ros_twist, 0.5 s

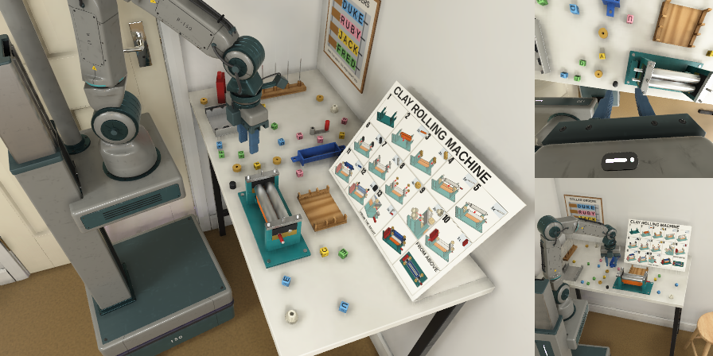R 318 -259 166, 0 0 -100, 10 -99 0, 39. Camera 24 -932 796, 32 62 -72, 89 -46 0

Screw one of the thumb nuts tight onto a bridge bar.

twist: {linear: {x: -0.006, y: 0.140, z: -0.159}, angular: {x: -0.01, y: 0.00, z: 0.28}}
gripper: {position: 0.039}
